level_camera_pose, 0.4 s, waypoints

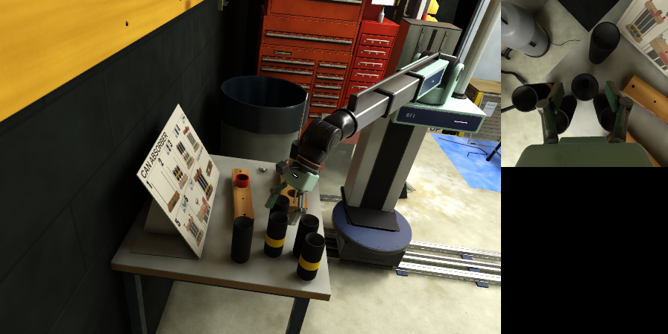R 135 583 686, -36 87 -32, -66 0 75, 71. Camera 731, 5 54 84, 100 -9 0
R534646421464587468434500575071

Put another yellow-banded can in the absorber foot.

R532655420464587467433500574031
